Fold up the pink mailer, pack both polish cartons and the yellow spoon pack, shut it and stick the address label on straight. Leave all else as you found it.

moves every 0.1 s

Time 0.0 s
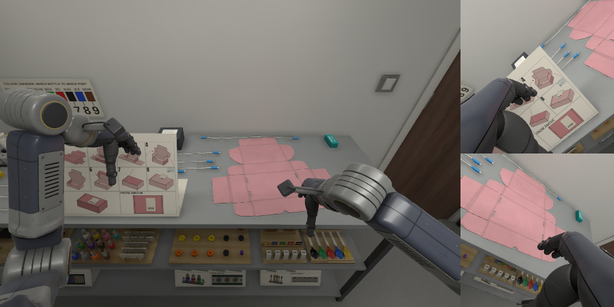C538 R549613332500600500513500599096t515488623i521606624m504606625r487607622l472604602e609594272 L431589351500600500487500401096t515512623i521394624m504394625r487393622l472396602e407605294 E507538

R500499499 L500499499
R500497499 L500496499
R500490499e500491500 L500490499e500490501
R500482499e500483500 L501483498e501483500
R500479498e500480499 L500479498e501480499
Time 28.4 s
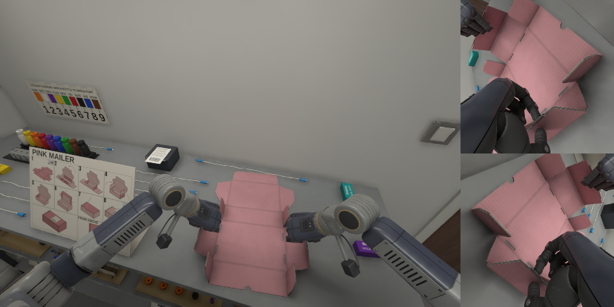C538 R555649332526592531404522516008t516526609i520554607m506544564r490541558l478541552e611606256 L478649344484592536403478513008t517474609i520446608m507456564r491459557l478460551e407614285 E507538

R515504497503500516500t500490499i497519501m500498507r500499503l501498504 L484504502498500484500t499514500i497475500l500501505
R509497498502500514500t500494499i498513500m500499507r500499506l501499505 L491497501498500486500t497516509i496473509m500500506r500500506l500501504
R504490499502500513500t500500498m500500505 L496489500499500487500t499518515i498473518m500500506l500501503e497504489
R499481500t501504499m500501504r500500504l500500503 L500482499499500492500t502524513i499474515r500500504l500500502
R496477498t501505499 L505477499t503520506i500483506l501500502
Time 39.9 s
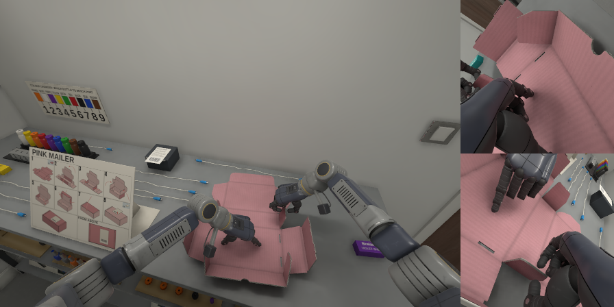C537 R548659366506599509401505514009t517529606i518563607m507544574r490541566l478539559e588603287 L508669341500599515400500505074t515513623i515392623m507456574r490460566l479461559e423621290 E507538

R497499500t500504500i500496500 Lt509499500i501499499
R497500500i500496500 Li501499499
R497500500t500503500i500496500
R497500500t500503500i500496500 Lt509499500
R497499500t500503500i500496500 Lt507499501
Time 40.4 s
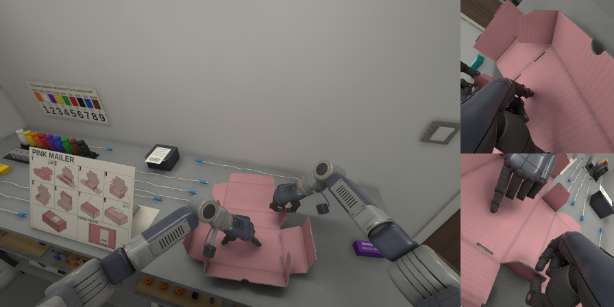C537 R547659366507599510401505514001t517534606i518557608m507544574r490541566l478539559e587603287 L508669341501599515400500505074t515513622i515392623m507456574r490460566l479461559e423621289 E507538

R497499500t500503500i500495500 Lt505498501
Rt500503500 Lt505498501
R497499498503500499500t500503500i500496500 Lt505498500i501500499
R497497495508499496500t500499500i500499500 Lt505497501
R497496491513499494500t501507495i502492495m500500499r500500498l500500499e517510480
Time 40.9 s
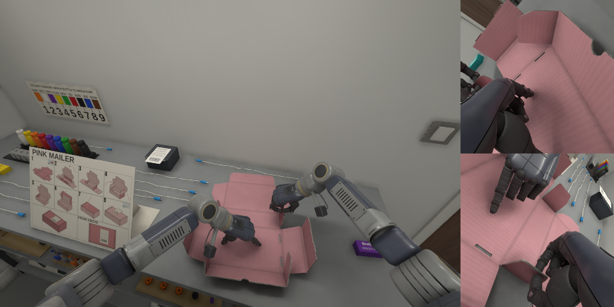C537 R546659366509598515401507514000t517537607i519553609m507544574r490541566l478539559e589604284 L509669341500599515400500504074t514514622i515392623m507456574r490460566l479461559e423621289 E507538

R498495489516499493500t503517488i504484487m500500497r500500497l501500497 Lt506497501
R498495488517498493500t504523483i505480482 Lt505496501
R498497488517497493500m500500497r500500497
R498497489517497492500t504523484i505478482m500500497r500500497l501500498
R498498488517497492500m500500497l500500498
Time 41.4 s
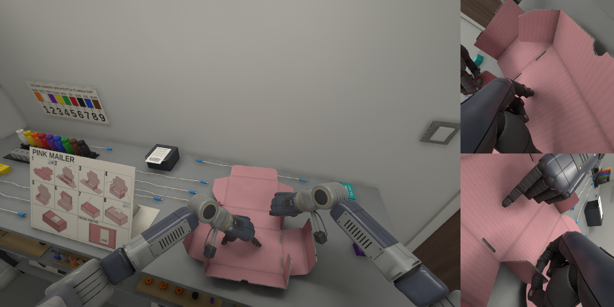C537 R546657362519588543402515514000t517538606i519552607m507544570r490541563l479539556e597612270 L508669341500599515400499504074t513513622i516391622m507456574r490460566l479461559e423621289 E507538

R498499487513498493500m500500497r500500497l500500498 Lt506495501i500501500
R498500486505499493500m500500497l500500498
R498502485500500494500
R498504483m500500497r500501497l500501498e503502492 Li498502500
R498506481 Lt505497500i497502500
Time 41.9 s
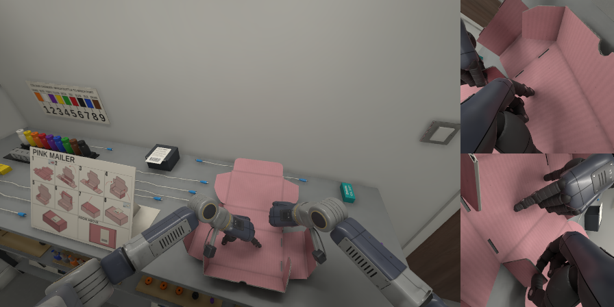C537 R545655355527578557404523515000t517538606i519552609m507544566r490541559l479540553e599617262 L508669341500599515400499505073t514512622i518391623m507456574r490460566l479461559e423621290 E507538

R498510480
R498514480i506477479m500501498r499501499l500501499 Li497502500
R499517481 Li497502500
R500520484 Li497503500
R500521488r500501499l500501499
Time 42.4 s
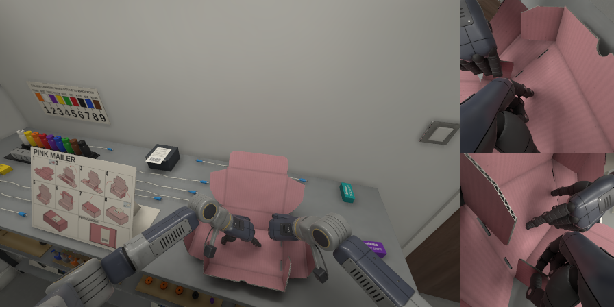C537 R543659346527578557404522515000t520538605i519552609m507545563r490542557l478541551e598621254 L509669341500599515400499505073t513512622i515391622m507456574r490460566l479461559e423621291 E507538

R501518493
R502513498
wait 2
Rt500522485
hold
Li499502500
hold
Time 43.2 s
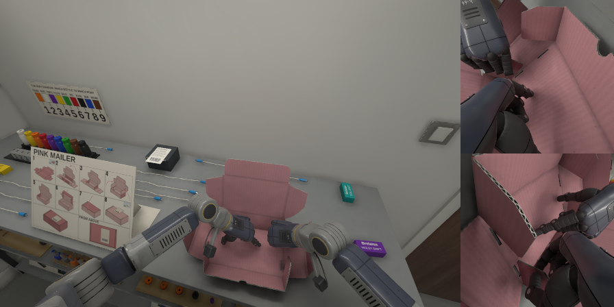C537 R543661343527578557404522514000t521538605i519552609m507545563r490543556l478542551e597623251 L508669342500599515400499505073t513512622i515392623m507456574r490460566l479461559e423621291 E507538

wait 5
Rt499522486i506477478 Li500502500
hold
hold
Lt506496501
hold
hold
R500507501499500499500
R495506499500500500500
R494507497
R496508495 Li499502500
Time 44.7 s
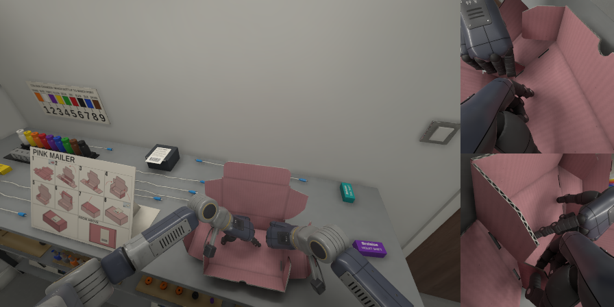C537 R541662342526577558404522515000t521538606i519552609m507545563r490543556l478542551e596624249 L508669341500599515400499505073t514512622i516392623m507456574r490460566l479461559e423621290 E507538

R498507496
Rt498522486i506477476
hold
hold
hold
hold
hold
hold
Li498501500
hold
hold
Rt497521486i506476475
hold
hold
hold
Li498501500
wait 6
Rt497521487i507476474
hold
hold
L498497500499500499500t504493503i498503500
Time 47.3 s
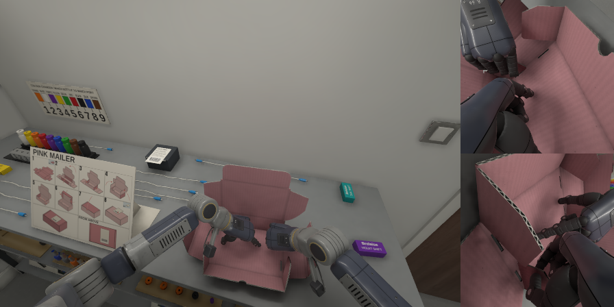C537 R541663341526577558404522515000t520538606i519552609m507545563r490543556l478542551e595624248 L508669341500599515400499505073t514512622i515392623m507456574r490460566l479461559e423621290 E507538

L499483500t502483503i499512502
R499504499 L502466501500501498500t499482496i501512502e495489511
L503455498500502499500t498486493i501512500e495483516
Ri506478478 L503451498501502500500t499490487i501512492e497481518
L501452497501502499500t500490486i500512486
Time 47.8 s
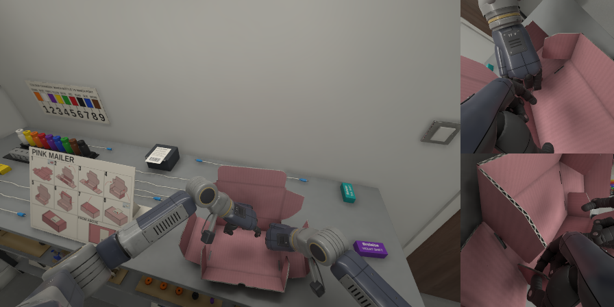C538 R541663341526578557403521515000t518537607i519551607m507545563r490543556l478542551e596624247 L509650340501599515400500508041t515490617i515412624m507456574r490460566l479461559e421614296 E507538

L486463492502499497500t501489490i501511484
L470477486505495494500t501493495i502510490
L459492482507491492500i502509495
L455502480507490492500t500496498i500502500e477529433
L458505481507491492500t501484495i501511495m500500498r500500498l500499498e493531426
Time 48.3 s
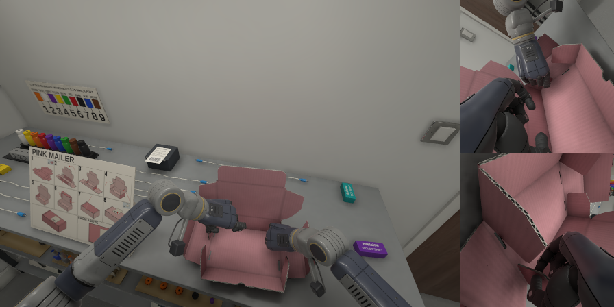C538 R541663341526578557403521515000t518537607i519551607m507545563r490543556l478542551e596624247 L496639335509597523400509500023t517480607i517427608m507456574r490460566l479461559e410622276 E507538

L462506482507491492500t500498500i500502500m499500500r499500500l500500501e521536423
L472511487505493495500t500502500i501504499l500500501e539534436
L484518493503496498500t500507502i499497502r500500501e539522458
L494516497t500503501m500500501e523509479
L498508498500500500500e508502494
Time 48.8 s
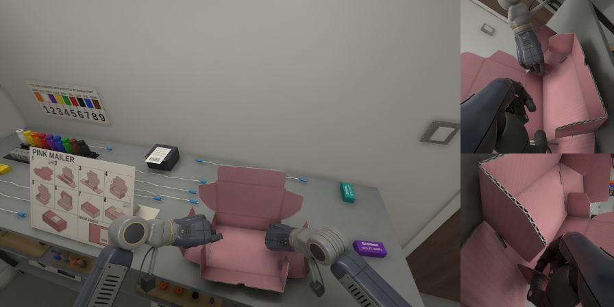C537 R540663341526578557403521515000t518537607i519551607m507545563r490543556l478542551e595624248 L481646329516592535403521489018t517477606i517431607m506456574r490460566l479461560e424636247 E507538

hold
Li500499500
Lt500498500i500501500
L497506496499498500500t501495500i501505500
L493513492500496500500e510502479
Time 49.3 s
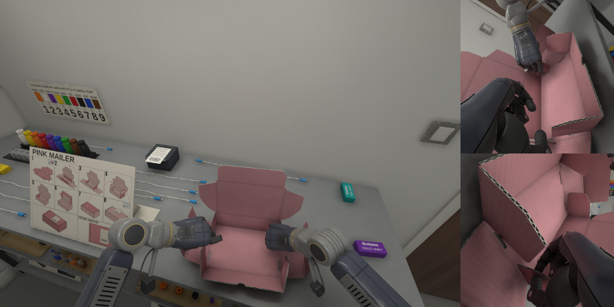C537 R540663341526578557403521515000t518537607i519551607m507545563r490543556l478542551e596624248 L480647328515593534403521488016t517475607i517431607m506456574r490460566l479461560e426636245 E507538

L493516492500496500500i500505500e497497480
L497517496500498500500t500498500i500505500e484493489
L499516498i500505500e482493496
L499512499t500498500i501505500e486495499
L500506499t500497500i501505500e492497500
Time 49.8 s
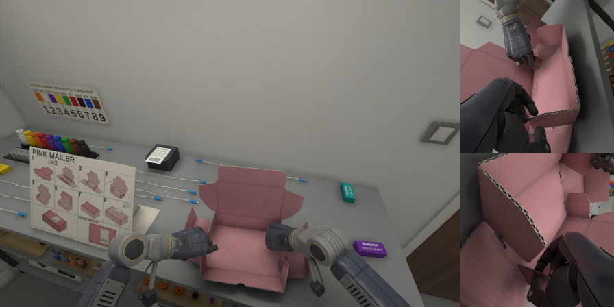C537 R540663341526578557403521515000t517537607i519551607m507545563r490543556l478542551e596624248 L478656326514593535403521484008t517471607i518439608m506456574r490460566l479461560e420634238 E507538

Rt499523485i505478479 Lt500496500i501505500
Lt500496500i500505500
Lt500496500i500505500
Lt500497500i500505500
Lt500497500i501505500
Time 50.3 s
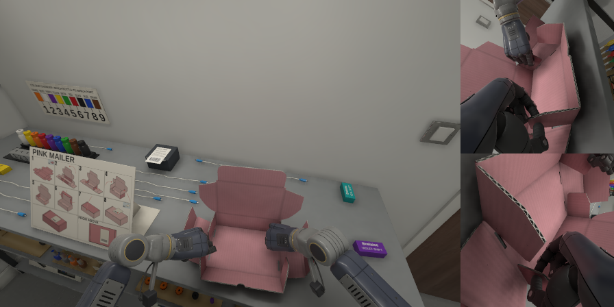C537 R540663341526578557403521515000t517537607i519551607m507545563r490543556l478542551e596624248 L478656326514593535403521484000t518465607i519446608m506456574r490460566l479461560e420633239 E507538

Lt500497500
L500500500t500496499
L501500504499500500500t501495496i501506496m500500499l500500499
L501501507497501500500t502486490i503514489m500500497r500500497l500500498e519508511
L502502509494502499500t503479484i505521482l501500497e521509518
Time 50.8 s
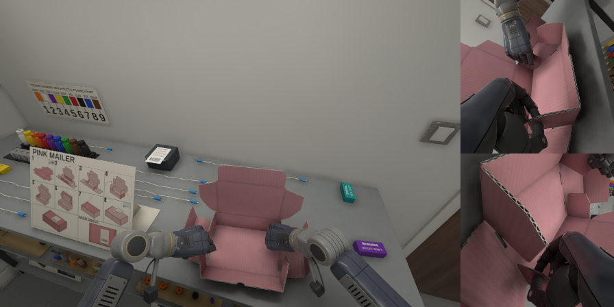C537 R541663341526578557403521515000t517537607i519551607m507545563r490543556l478542551e596624248 L479656328515593533403520484000t518463606i519449608m506456573r490460565l479461559e423635241 E507538

L502504510490502498500t503477484i505521482m500500497r500500497
L503505511488502498500i505522481m500500497r500500497l501499497
L503507513487502498500t504476484m500500497r500500497
L504509514486502498500m500500497r500500497l500500498
L504511512486502498500m500500497r500500497l500500498
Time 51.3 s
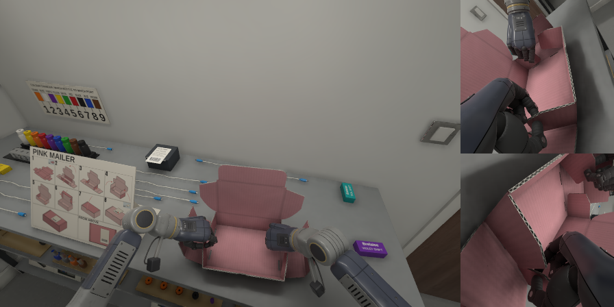C537 R541663341526578557403521515000t517537607i519551607m507545563r490543556l478542551e596624248 L480659334519598509403520484000t517463605i519449608m506456568r490460560l479460555e417632259 E507538

L504511510488502497500
L503511508489502498500m500500497r500499497l500499498
L503511507490502498500
Rt501523484i505478480 L503511506492501499500t504478485i505522479m500500497
L504508503496500499500t504478486m500499498r499499499l500499499
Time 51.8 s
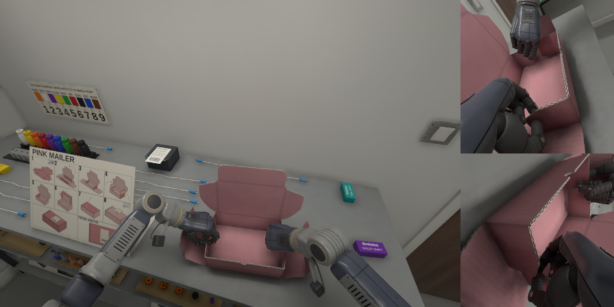C537 R541663341526578557403521515000t516537607i519551607m507545563r490543556l478542551e596624247 L482663338523597488403521485000t517462605i519449609m506456564r490459557l479460552e415626273 E507538

L505506500
L506506499
L504506499498500501500r500498500l500499500
hold
hold
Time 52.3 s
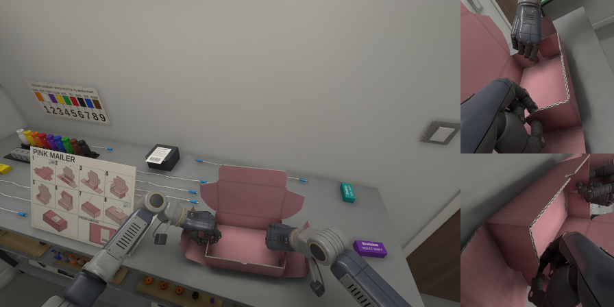C537 R541663341526578557403521515000t516537607i519551607m507545563r490543556l478542551e596624248 L483663338524596487404522485000t516462605i519448609m506455563r490458556l478459550e416626275 E507538

Rt501516490i504484488
Rt500504498i501496498 Lt505478487i506523478
Rt500499500i500501500
Rt500498500i500502500
Rt500497500i499504500
Rt500495500i499507500m500500501r500500501l500500501
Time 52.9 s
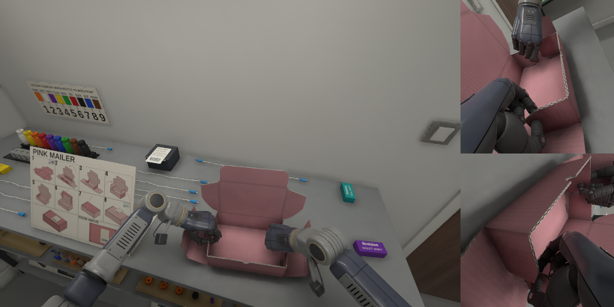C537 R541664341526578557404522514000t516534607i519553607m507545563r490543556l478542551e596624248 L483663338524596487404522485000t517462605i519449609m506455563r490457556l478458550e416626274 E507538

Rt500489499i498514500m500499505r500500503l500498503
Rt501491499m500499506r500499503l501498505
Rt501496499i499507500m500500506r500498507l501499503
Rt501501500m499500506r500499504l501498503
R501497499m499500505r500500504l501498503
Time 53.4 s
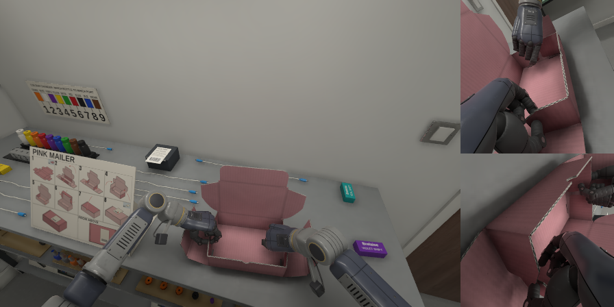C537 R541664341527578557404523514015t517525606i517567607m507544570r490541562l478540555e596624248 L483663338523596487404521485000t517462605i519449609m506455563r490457556l478458550e416626274 E507538

R501487499r500500502
R501476500500500502500m500500502r500499503
R503469500500500505500r500500502l500500501 Lt505479488i506523477
R508465500499501509500r500500502
R513464501497502515500r500500501l500501501
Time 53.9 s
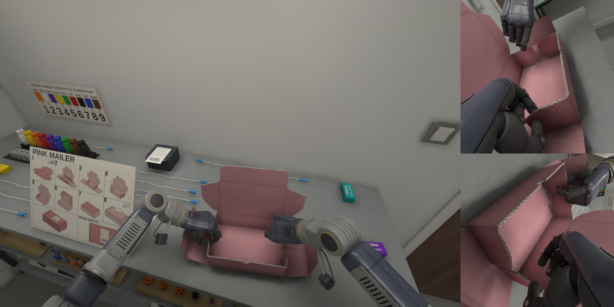C537 R542653341523580556403517515014t517526607i517567607m506544574r490540566l479538558e599621249 L483663338523596487404521485000t517462605i519449609m506455563r490457556l478458550e416626274 E507538

R515466501497502518500
R513472501498501516500
R509479501498500512500l500500501
R504490500499500506500
R501498500
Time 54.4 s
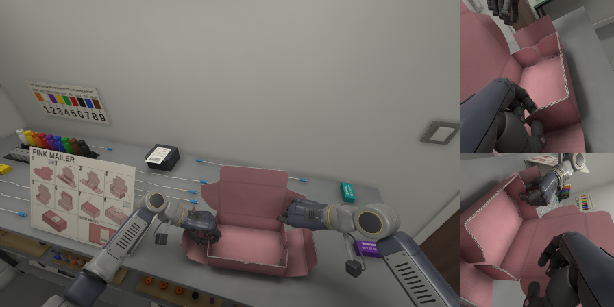C537 R547637341501585552402491516014t517526607i517567607m506544574r490540566l478539560e602619247 L483663338523596487404521485000t517462605i519449609m506455563r490457556l478458550e415626274 E507538

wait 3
Lt505479489i506523476
R501501499
R502501499
hold
hold
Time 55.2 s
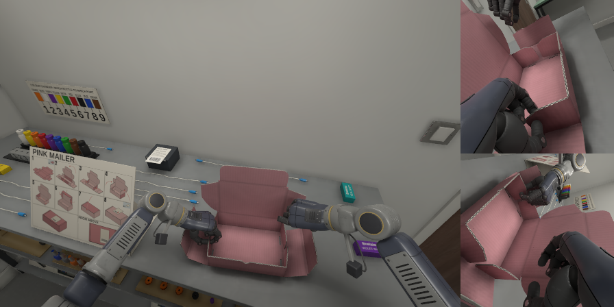C537 R548638341501585552402491516014t517526607i517567607m506544574r490540566l478539560e602619246 L483663338523596487404521485000t517462605i519449609m506455563r490457556l478458550e416626274 E507538

hold
Rt500499502i500502504m500500502
Rt501492511i498511513m500501515r500499506l501500502
Rt500478517i498525517m498518538r499505532l502496516
Rt499469514i502533511m498549546r495535553l498514541
Rt498471505i504522504m498558533r497558546l493548545 Lt505480490i506523475
Ri505511499m500545512r499555522l492561526
